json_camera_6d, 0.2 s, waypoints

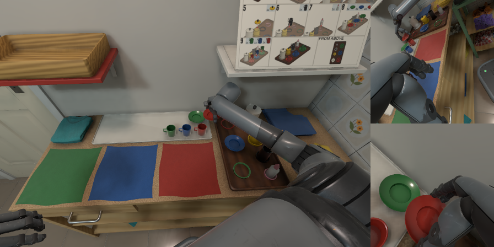R 141 -52 831, 2 70 71, -16 -70 69, 88, tips 17 -5 124, 29 101 125, 6 98 125, -14 42 56. L -370 266 327, 0 67 75, -79 45 -41, 96, tips 17 13 122, 29 -106 123, 6 -107 125, -18 -107 121. Base. Head -28 48. Camera 659, 0 -67 -74
{"right": {"position": [0.141, -0.052, 0.831], "rotation": [-0.986, 0.132, -0.100, -0.164, -0.700, 0.695], "gripper": 0.088, "thumb": [0.017, -0.005, 0.124], "index": [0.029, 0.101, 0.125], "middle": [0.006, 0.098, 0.125], "ring": [-0.014, 0.042, 0.056]}, "left": {"position": [-0.370, 0.266, 0.327], "rotation": [0.612, 0.591, -0.526, -0.791, 0.455, -0.409], "gripper": 0.096, "thumb": [0.017, 0.013, 0.122], "index": [0.029, -0.106, 0.123], "middle": [0.006, -0.107, 0.125], "ring": [-0.018, -0.107, 0.121]}, "base": [0.000, 0.000, 0.000], "head": [-0.490, 0.839]}

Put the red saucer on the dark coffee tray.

{"right": {"position": [0.175, -0.045, 0.828], "rotation": [-0.991, 0.106, -0.077, -0.130, -0.704, 0.698], "gripper": 0.073, "thumb": [0.017, 0.006, 0.126], "index": [0.029, 0.095, 0.127], "middle": [0.006, 0.095, 0.125], "ring": [-0.013, 0.042, 0.056]}, "left": {"position": [-0.370, 0.266, 0.327], "rotation": [0.612, 0.591, -0.526, -0.791, 0.455, -0.409], "gripper": 0.096, "thumb": [0.017, 0.013, 0.122], "index": [0.029, -0.106, 0.123], "middle": [0.006, -0.107, 0.125], "ring": [-0.018, -0.107, 0.121]}, "base": [0.000, 0.000, 0.000], "head": [-0.488, 0.838]}
